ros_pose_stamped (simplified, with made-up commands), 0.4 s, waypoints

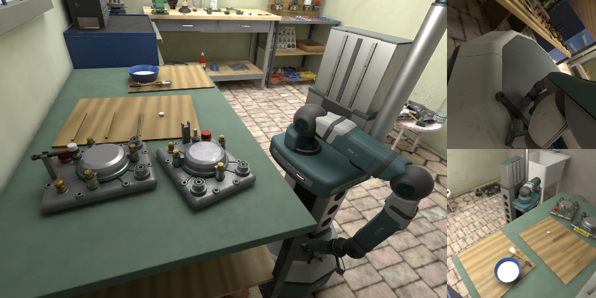R 21 193 250, -13 -9 -99, 42 -91 3, 13, tips 17 27 106, 18 66 107, 6 44 74. Base. Camera 695 500 1251, -40 -70 -59, -88 47 6
pose: {position: {x: 0.0206, y: 0.1932, z: 0.2505}, orientation: {x: 0.974, y: 0.211, z: -0.073, w: 0.031}}
gripper: {position: 0.0134}
thumb: {thumb_x: 0.0170, thumb_y: 0.0265, thumb_z: 0.1063}
index: {index_x: 0.0176, index_y: 0.0662, index_z: 0.1074}
middle: {middle_x: 0.0058, middle_y: 0.0437, middle_z: 0.0738}
base: {forward: 0.0000, left: 0.0000, turn_left: 0.000}

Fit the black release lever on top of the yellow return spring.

pose: {position: {x: 0.0196, y: 0.1962, z: 0.2503}, orientation: {x: 0.974, y: 0.212, z: -0.072, w: 0.031}}
gripper: {position: 0.0023}
thumb: {thumb_x: 0.0179, thumb_y: 0.0362, thumb_z: 0.1028}
index: {index_x: 0.0191, index_y: 0.0558, index_z: 0.1035}
middle: {middle_x: 0.0063, middle_y: 0.0436, middle_z: 0.0723}
